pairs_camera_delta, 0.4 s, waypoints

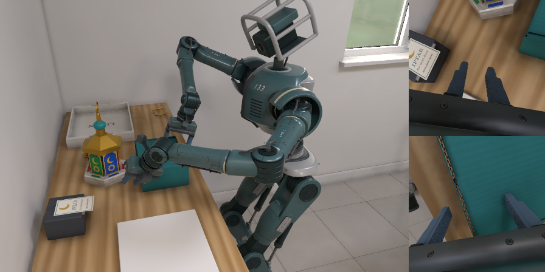R -121 45 1397, -32 88 35, -91 -18 -37, 88. L -242 147 1104, -58 51 64, 79 18 58, 30. Base. Camera 754, 0 -89 -45

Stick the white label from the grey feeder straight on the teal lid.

R: position x=-3 y=-59 z=+3 rotation rx=+0.2 ry=+0.3 rz=-0.8 grip=-1 | L: position x=-43 y=+14 z=-23 rotation rx=-16.5 ry=-4.8 rz=+3.4 | base forward=+0 left=+0 turn_left=+0.0
